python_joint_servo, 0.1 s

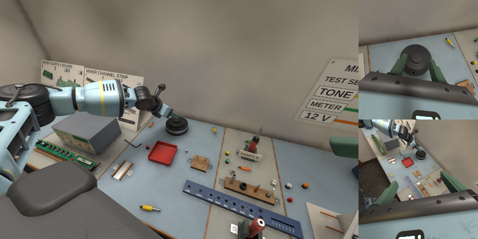R joints 108 37 -36 127 -86 88 11, 384 -76 446, 40 69 -61, 92 -29 27, 110. L joints 113 62 -105 94 69 -35 -152, 641 363 127, 68 -18 -71, -28 -96 -2, 56. Torso joints 451. Base. Head 30 38. Camera 162 43 538, 68 39 -62, 50 -87 0
right.servo_j([1.891, 0.645, -0.622, 2.217, -1.508, 1.536, 0.190])
right.gripper.move(0.110)
left.servo_j([1.971, 1.090, -1.827, 1.649, 1.200, -0.608, -2.651])
left.gripper.move(0.056)
torso.move(0.451)
base.move(0.000, 0.000, 0.000)
head.move(0.525, 0.663)

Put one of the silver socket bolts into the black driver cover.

left.servo_j([1.969, 1.093, -1.824, 1.653, 1.197, -0.602, -2.645])
left.gripper.move(0.026)
head.move(0.523, 0.663)
